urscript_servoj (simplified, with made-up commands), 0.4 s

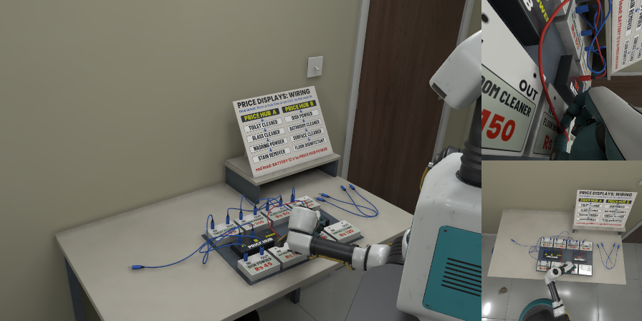R joints 7 20 77 -33 -84 38, 357 -524 32, -49 -42 -76, 64 -77 1, 1, tips 18 35 105, 19 58 107, 6 43 71, -10 40 63, -22 40 57. Torso joints 430. Base. Camera 45 726 899, 40 -81 -42, -89 -45 2
servoj([0.1261, 0.3533, 1.3384, -0.5775, -1.4608, 0.6603])
rq_move(252)
set_thumb([0.018, 0.035, 0.105])
set_index([0.019, 0.058, 0.107])
set_middle([0.006, 0.043, 0.071])
set_ring([-0.010, 0.040, 0.063])
set_little([-0.022, 0.040, 0.057])
set_torso([0.430])
set_base([0.000, 0.000, 0.0000])

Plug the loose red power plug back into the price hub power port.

servoj([0.1212, 0.3664, 1.3890, -0.5603, -1.5011, 0.6321])
rq_move(255)
set_thumb([0.018, 0.042, 0.102])
set_index([0.020, 0.051, 0.104])
set_middle([0.006, 0.043, 0.066])
set_ring([-0.010, 0.040, 0.060])
set_little([-0.021, 0.040, 0.054])
set_base([0.000, 0.000, 0.0001])
